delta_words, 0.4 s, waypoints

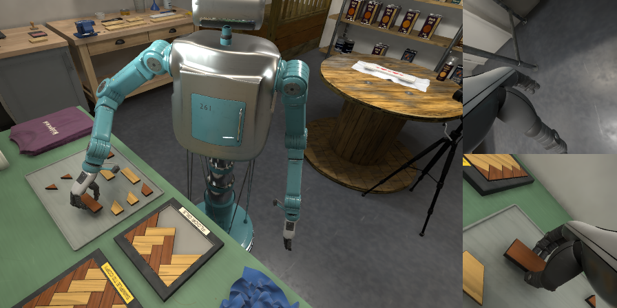R -493 828 617, 0 100 0, -61 0 -79, 32, tips 15 22 124, 24 69 126, 6 70 125. L 358 1105 672, 31 91 27, 20 -34 92, 96, tips 15 12 123, 21 -106 124, 4 -106 125. Base. Camera 1680, 4 66 75, 100 -7 0

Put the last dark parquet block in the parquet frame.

R right 83 up 17 near 30 ccw 30 close 15t500507499i499496499m500498499 L right 0 B500500500
